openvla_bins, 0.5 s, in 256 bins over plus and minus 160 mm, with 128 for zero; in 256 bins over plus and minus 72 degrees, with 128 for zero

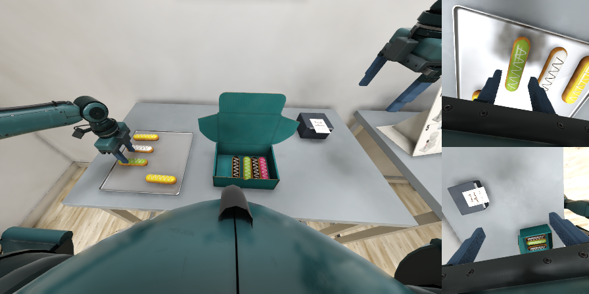R 401 -138 374, 0 64 77, -7 77 -64, 110. L -359 30 568, 1 65 76, 4 -76 65, 46. Base. Head 4 50. Camera 522, 0 -64 -77

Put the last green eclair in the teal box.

128 128 128 128 128 128 255 126 150 157 129 128 128 100 128 128 128 128 128
